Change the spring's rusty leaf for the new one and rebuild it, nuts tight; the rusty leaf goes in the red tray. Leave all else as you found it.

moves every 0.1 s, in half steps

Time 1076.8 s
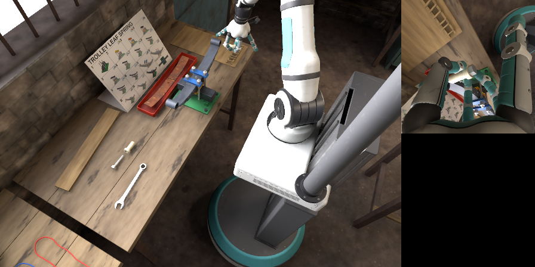C557 R535718516492600504458500409022t500481646i600468640m512515646r489515646l400467640e557590436

R493498498501500502500
R491498499501498504500
R492496501
R492496501501500502500
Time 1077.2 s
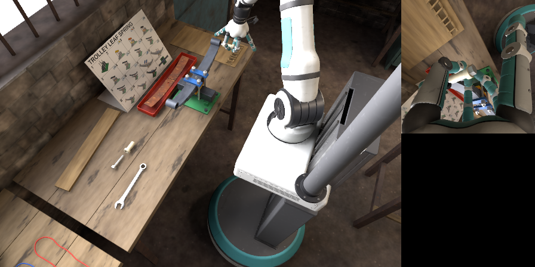C557 R533718517490599505459500409022t500481646i600468640m512515646r489515646l400467640e557591437

R490498501501500502500
R490498501
R492496501501500502500
R494496502
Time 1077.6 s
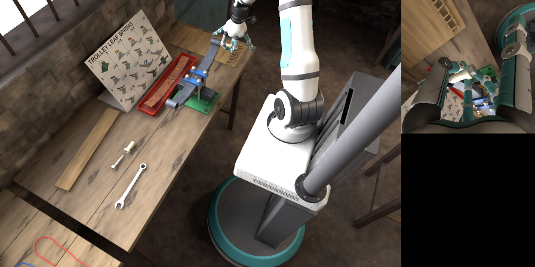C557 R531718517489599505459500409022t500481646i600468640m512515646r489515646l400467640e556591437

R494496502
R492498503
R492498501
R494498500
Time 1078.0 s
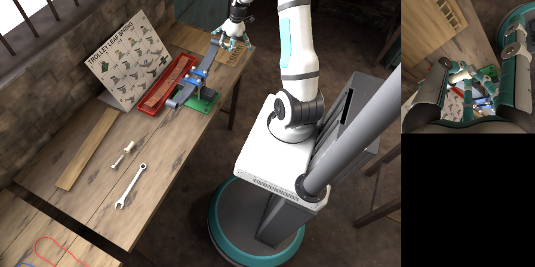C557 R529718518489599505459500409022t500481646i600468640m512516646r489515646l400467640e555592438

R494498502
R494498502
R494496502
R492496501
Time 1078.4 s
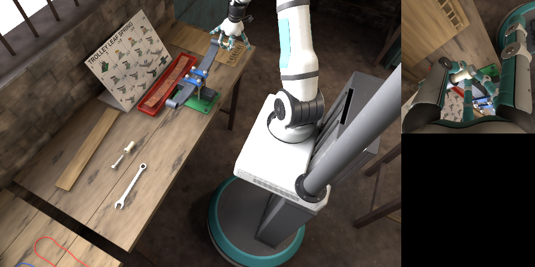C557 R527718519489599505459500409022t500481646i600468640m512515646r489515646l400467640e554593438

R492498501
R494498500
R494498500
R492498503
